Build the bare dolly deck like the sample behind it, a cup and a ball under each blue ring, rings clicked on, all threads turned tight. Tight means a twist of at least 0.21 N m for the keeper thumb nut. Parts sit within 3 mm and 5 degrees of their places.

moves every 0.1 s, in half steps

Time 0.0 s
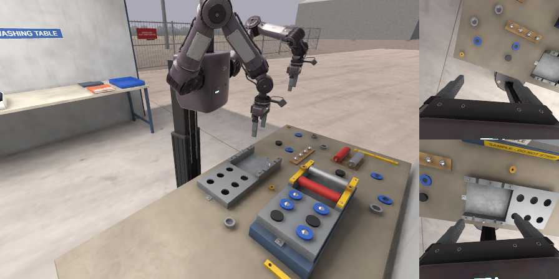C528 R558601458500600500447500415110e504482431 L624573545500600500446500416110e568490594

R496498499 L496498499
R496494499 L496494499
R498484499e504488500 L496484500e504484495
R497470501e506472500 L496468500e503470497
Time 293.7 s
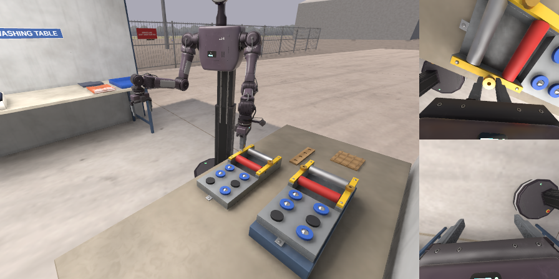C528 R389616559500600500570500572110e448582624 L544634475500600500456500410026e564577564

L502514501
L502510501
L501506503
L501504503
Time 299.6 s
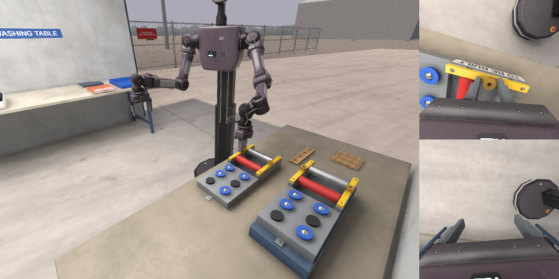C528 R389616559500600500570500572110e448582624 L544638475500600500550500587036e579563544

L500498504500392500500
L500498504500392500500
L501498503500390500500
L499498502500390500500
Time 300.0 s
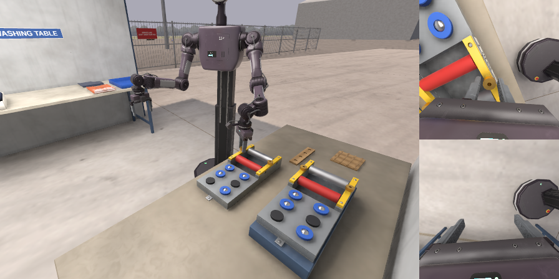C528 R389616559500600500570500572110e448582624 L544638476500600500469500595036e574568550

L500498504500392500500
L501498503500392500500
L501498503500392500500
L501498503500392500500
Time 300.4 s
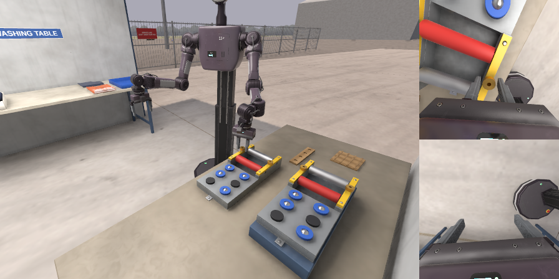C528 R389616559500600500570500572110e448582624 L544638476500600500409499542036e569573556

L501498503500392500500
L499498502498392499500
L501498503499392497500
L501498503500392500500
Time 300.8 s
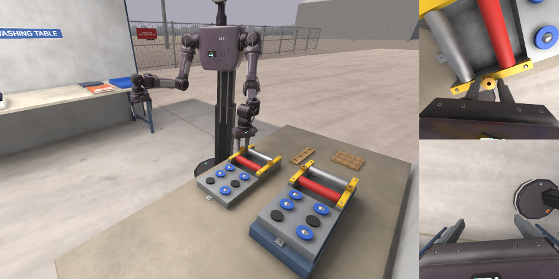C528 R389616559500600500570500572110e448582624 L544638476500600500408500461036e567576562

L502498501500392500500
L501498503500392500500
L501498503500392500500
L501500503500392500500
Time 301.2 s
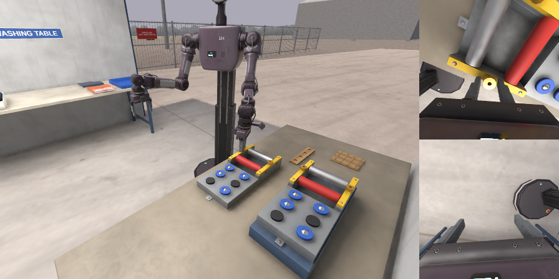C528 R389616559500600500570500572110e448582624 L544638476499600501466500406036e564577564

L500498500498392499500
L502498501499392497500
L502498501500392500500
L501500503500392500500
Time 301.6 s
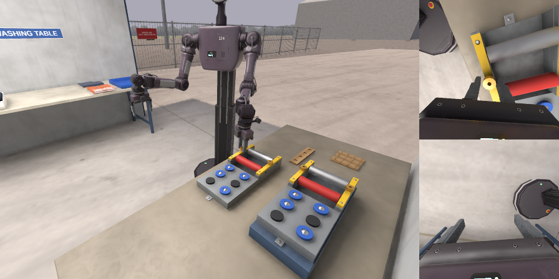C528 R389616559500600500570500572110e448582624 L544638476500600500546500411036e562577564

L501498503500392500500
L501498503500390500500e485490483
L501498503500390500500
L502498501500392500500
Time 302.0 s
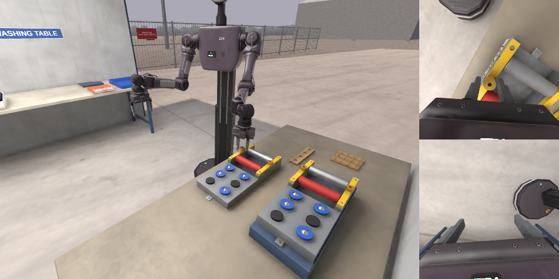C528 R389616559500600500570500572110e448582624 L544638476500600500594500465036e558575562

L502498501500392500500
L501500503502392501479e456464465
L501498503503422499500
L499496504501466498500
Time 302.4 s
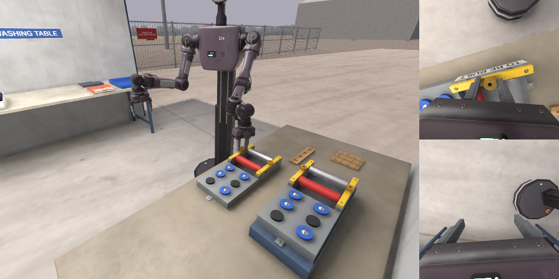C528 R389616559500600500570500572110e448582624 L544638476500600500592500540036e551570557

L503498503
L503498503500500500500
hold
hold
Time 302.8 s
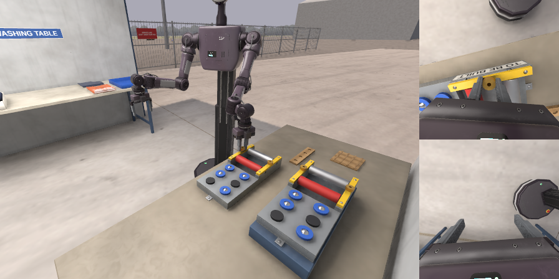C528 R389616559500600500570500572110e448582624 L545638476500600500591500541027e551570557

L499498502500530500500
L499498502499574502500
L499498502499602502500
L499498502500610500500
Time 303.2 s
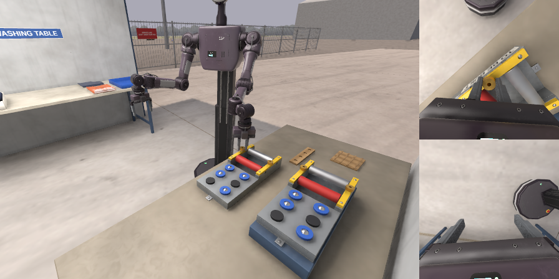C528 R389616559500600500569500572110e448582624 L545638476500600500599500485027e555572559

L499498502500610500500
L499498502499610502500
L499498502499610502500
L499498502500608500500
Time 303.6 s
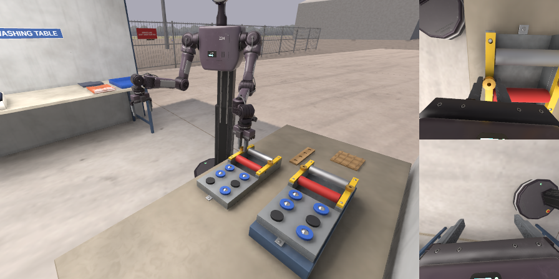C528 R389616559500600500570500572110e448582624 L545638476500600500555500417027e560576562

L499498502500608500500
L499498502500608500500
L499498502500608500500
L499498504499608502500
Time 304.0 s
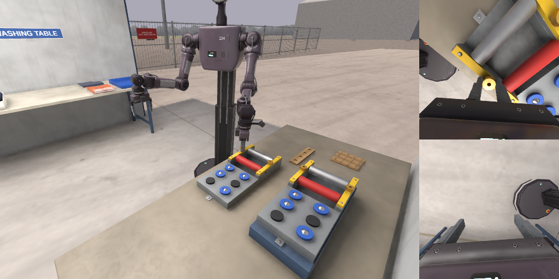C528 R389616559500600500570500572110e448582624 L545638476500600500477500403027e563577564

L499498504500610500500
L499498504500610500500
L499498504500608500500
L499498504500608500500
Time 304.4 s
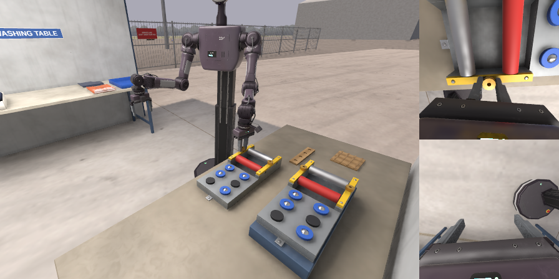C528 R389616559500600500570500572110e448582624 L544638475500600500412500452027e565577564

L499498504500610500500
L499498504500610500500e512488475
L500498504500608500500
L500498504500608500500
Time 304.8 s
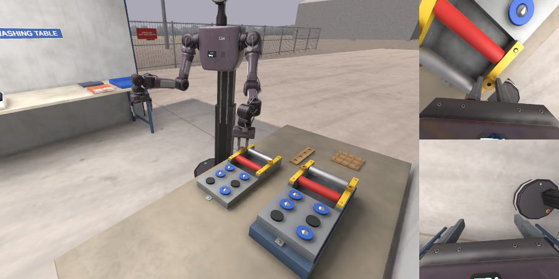C528 R389616559500600500570500572110e448582624 L544638475500600500405500532027e567576561

L500498504500608500500
L501498503500610500500
L501498503500610500500
L501498503500608500500
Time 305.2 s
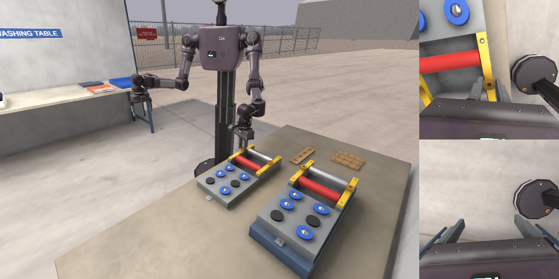C528 R389616559500600500570500572110e448582624 L544638476500600500460500592027e570572555

L501498503500608500500
L501498503500608500500
L501498503500608500500
L501498503500608500500
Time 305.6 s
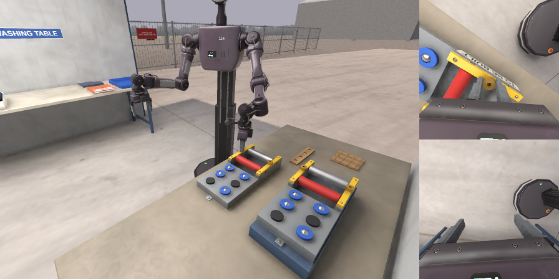C528 R389616559500600500570500572110e448582624 L544638476500600500540500591027e575567548

L501498503500608500500
L501498503500608500500
L499498502500608500500
L499498502500608500500
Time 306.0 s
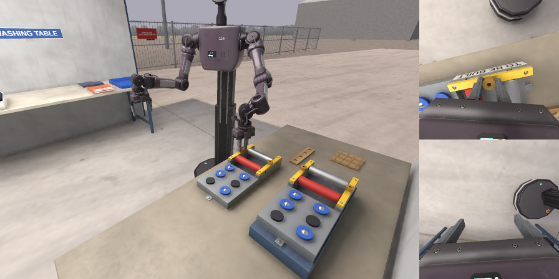C528 R389616559500600500570500572110e448582624 L544638476500600500595500532027e579561543

L499498502500580500500
L499498502500536500500
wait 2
L499498502500500500510
L499498502500500500509
